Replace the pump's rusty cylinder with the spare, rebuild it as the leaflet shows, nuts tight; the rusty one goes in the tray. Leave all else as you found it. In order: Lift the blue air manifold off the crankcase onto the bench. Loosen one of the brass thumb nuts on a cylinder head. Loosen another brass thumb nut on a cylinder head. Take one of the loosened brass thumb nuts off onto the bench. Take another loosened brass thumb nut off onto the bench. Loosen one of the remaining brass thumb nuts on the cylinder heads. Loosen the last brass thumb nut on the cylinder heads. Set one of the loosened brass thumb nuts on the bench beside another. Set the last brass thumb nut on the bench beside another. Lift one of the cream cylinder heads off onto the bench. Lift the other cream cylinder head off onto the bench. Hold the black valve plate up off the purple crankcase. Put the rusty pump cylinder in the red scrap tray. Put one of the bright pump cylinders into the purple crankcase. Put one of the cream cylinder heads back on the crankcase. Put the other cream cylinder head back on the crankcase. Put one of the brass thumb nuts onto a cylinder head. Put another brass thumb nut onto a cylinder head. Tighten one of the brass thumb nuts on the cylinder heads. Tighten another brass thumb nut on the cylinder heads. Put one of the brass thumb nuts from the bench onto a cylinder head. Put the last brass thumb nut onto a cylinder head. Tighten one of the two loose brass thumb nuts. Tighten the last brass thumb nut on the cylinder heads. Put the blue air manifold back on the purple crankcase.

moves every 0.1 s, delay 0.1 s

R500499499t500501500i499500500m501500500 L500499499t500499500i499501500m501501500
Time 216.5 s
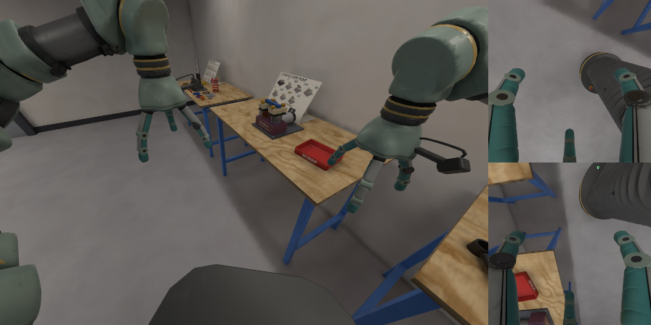C539 R563569313500600500401500513142t500418647i571541647m429541647e620535281 L455558338500600500599500487142t500582647i571459647m429459647e397521306 E508539

Rt500509500i492496500m508496500 Lt500491500i492505500m508505500
R500498499t500512500i490494500m510494500 L500498499t500488500i490506500m510506500
Rt500511500i491494500m509494500 Lt500489500i490505500m510505500
Rt500508499i491495499m509495499 Lt500492500i491505500m509505500
Rt500506500i491495500m509495500 L500498498t500494500i490505500m510505500
Rt500505500i491495500m509495500 Lt500495500i490506500m510506500
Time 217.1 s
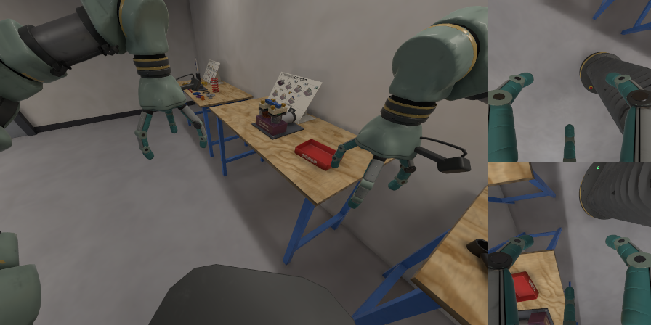C539 R563569314500600500401500513120t500432647i559534647m441534647e620535281 L455558338500600500599500487120t500568647i559466647m441466647e397521306 E508539

Rt500506500i490494500m510494500 Lt500495500i491506500m509506500
Rt500507500i490494500m510494500 Lt500493500i490506500m510506500
Rt500508500i490494500m510494500 Lt500492500i490506500m510506500
Rt500508500i490494500m510494500 Lt500492500i490506500m510506500
Rt500508500i490494500m510494500 Lt500492500i490506500m510506500
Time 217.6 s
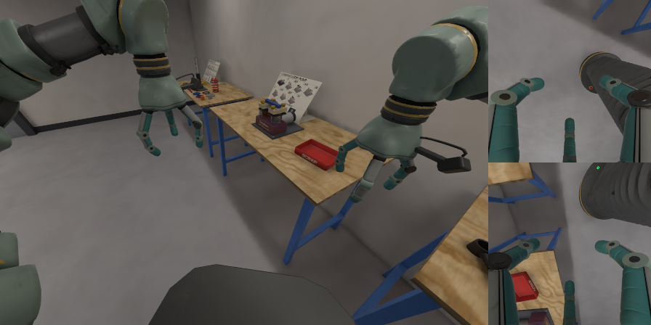C539 R563569314500600500401500513090t500442647i544525647m456525647e620535281 L455558338500600500599500487090t500558647i544475647m456475647e397521306 E508539

R499498497t500508500i490494500m510494500 L500498498t500492500i489506500m511506500
Rt500508500i495497500m505497500 Lt500492500i489506500m511506500
Rt500511500i496498500m504498500 Lt500489500i495503500m505503500
R500498498t500508500i499499500m501499500 Lt500488500i495503500m505503500
R500498499t500512498i483490495m517490495 Lt500488500
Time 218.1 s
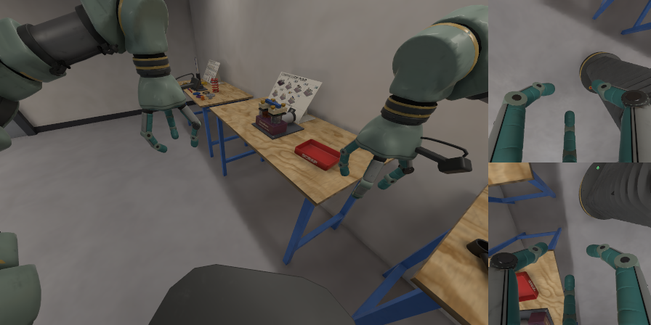C539 R563569313500600500401500513065t500455647i533519647m467519647e620535281 L455557338500600500599500487059t500545647i529483647m471483647e397521306 E508539

Rt500503500i499500500m501500500 Lt500495499i492505498m508505498
Rt500511498i489494497m511494497 Lt500481494i476514489m524514489
Rt500499501i508504502m492504502 Lt500495498i495503498m505503498
Lt500499501i507496502m493496502 B502502498
Rt500496501 Lt500506503 B505506496
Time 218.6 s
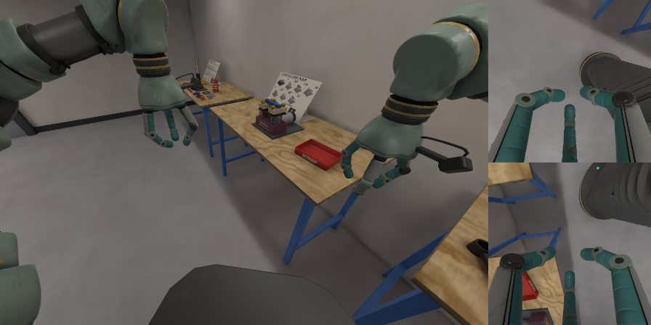C539 R563569313500600500401500513042t500468646i524514645m476514645e620535281 L455557338500600500599500487020t500525644i513493641m487493641e397521306 E508539

L499499499 B508510493
Ri501501500m499501500 B512514490
B516518487
B519522484
B522525482
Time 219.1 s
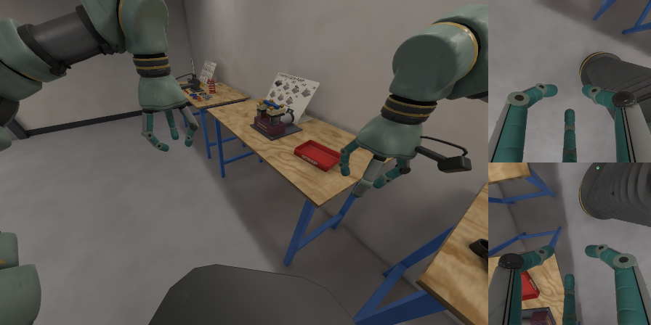C539 R563569314500600500401500513057t500464647i532518647m468518647e620535282 L455557338500600500599500487045t500531647i526485646m474485646e397521307 E508539

B525529479
B528533476
B531536474
B534539472
B537542470
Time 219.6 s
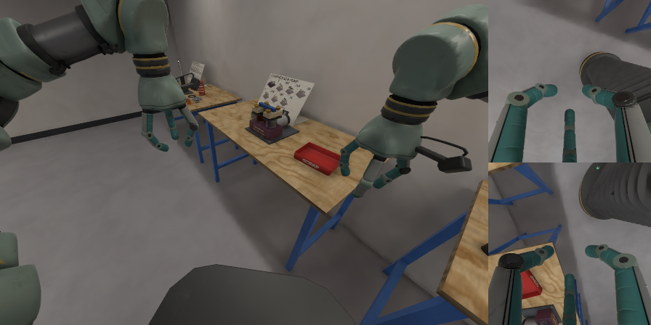C539 R563569314500600500401500513057t500464647i532518647m469518647e620535282 L455557338500600500599500487045t500531647i526485646m474485646e397521307 E508539

B540544467
B542547465
B544549464
B546551462
B548553461
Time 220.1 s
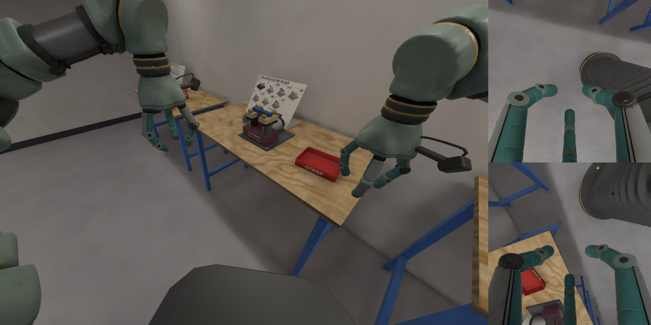C539 R563569314500600500401500513057t500464647i532518647m469518647e620535282 L455557338500600500599500487045t500531647i526485646m474485646e397521306 E508539

B549555459
B550556459
B551557458
B552558457
B553559456
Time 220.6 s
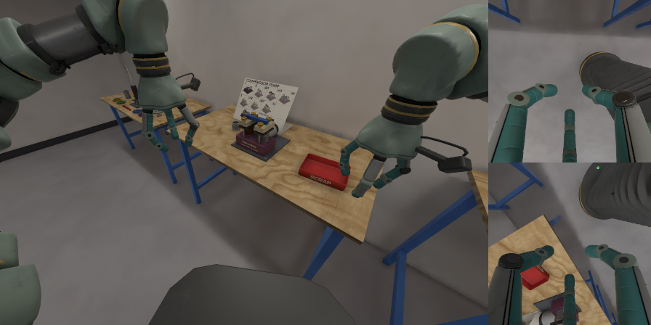C539 R563569313500600500401500513057t500464647i532518647m469518647e620535281 L455557338500600500599500487045t500531647i526485646m474485646e397521306 E508539

B554559456
B554559457
B553559457
B552558457
B552557457
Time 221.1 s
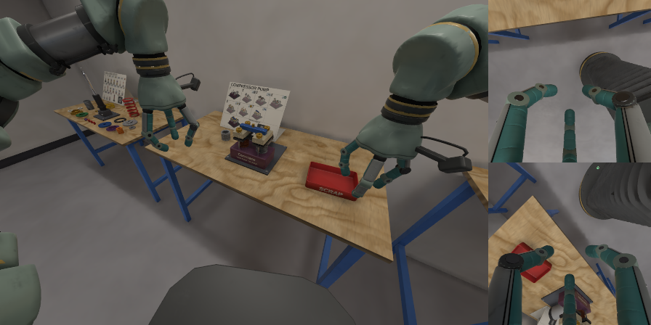C539 R563569313500600500401500513057t500464647i532518647m468518647e620535281 L455557338500600500599500487045t500531647i526485646m474485646e397521306 E508539

B551556458
B550555459
B548554461
B546552462
B544550463
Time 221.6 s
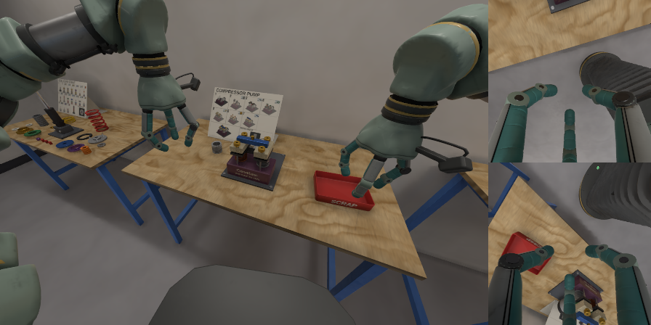C539 R563569313500600500401500513057t500464647i532518647m468518647e620535281 L455557338500600500599500487045t500531647i526485646m474485646e397521306 E508539

B543548465
B541546467
B538543469
B535539471
B532536473
